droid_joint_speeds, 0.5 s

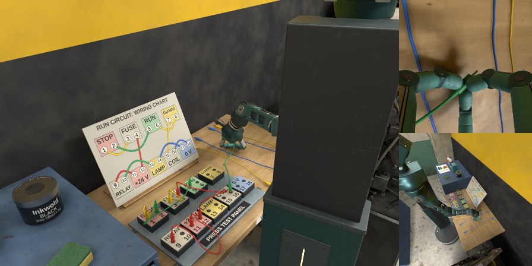R joints -60 20 67 22 -60 88, 349 439 15, 48 14 -86, 66 -71 25, 9, tips 0 -14 136, 9 5 134, -12 7 136. Torso joints 775. Base. Camera -760 -71 757, 74 47 -48, 51 -86 -4

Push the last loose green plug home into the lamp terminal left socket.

[0.00, -0.02, 0.22, -0.04, -0.18, 0.08, 1.00, 0.000, 0.000, 0.000, -0.002, -0.001, 0.000, 0.000, 0.000, 0.000, 0.000, 0.000, 0.000, 0.000]
